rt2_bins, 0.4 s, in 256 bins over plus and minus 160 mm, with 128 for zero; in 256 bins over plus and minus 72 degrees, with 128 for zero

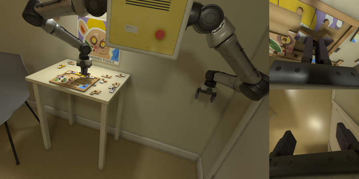R 325 -442 807, 0 0 -100, 0 -100 0, 94. L 277 429 825, 0 0 -100, 13 -99 0, 10. Base. Camera -719 -86 1340, 87 11 -49, 21 -97 14

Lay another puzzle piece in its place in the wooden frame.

0 128 128 128 128 128 128 0 142 94 118 128 128 150 254 128 128 128
